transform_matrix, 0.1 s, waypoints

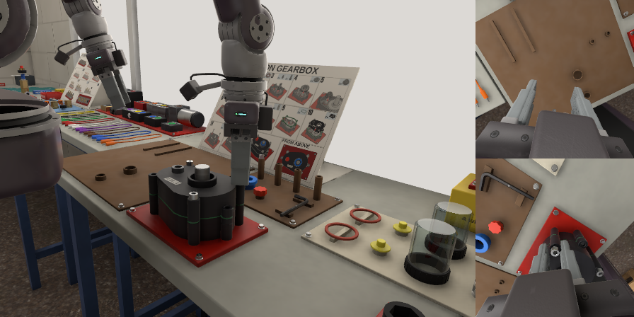R 374 -238 979, 0 0 -100, -74 -68 0, 21. L 375 192 1047, 24 -17 -95, -59 -80 -1, 57. Base. Camera 13 -607 1168, 66 69 -30, 73 -69 3
right matrix: 0.675 -0.737 -0.003 0.374 -0.737 -0.675 0.002 -0.238 -0.004 0.001 -1.000 0.979; gripper: 0.021
left matrix: 0.767 -0.594 0.245 0.375 -0.568 -0.805 -0.173 0.192 0.300 -0.006 -0.954 1.047; gripper: 0.057
base: 0.000 0.000 0.000

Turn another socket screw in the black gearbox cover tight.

right matrix: 0.995 -0.098 -0.009 0.374 -0.098 -0.995 0.006 -0.238 -0.010 -0.006 -1.000 0.979
left matrix: 0.769 -0.592 0.240 0.374 -0.565 -0.806 -0.178 0.192 0.299 0.001 -0.954 1.047; gripper: 0.058
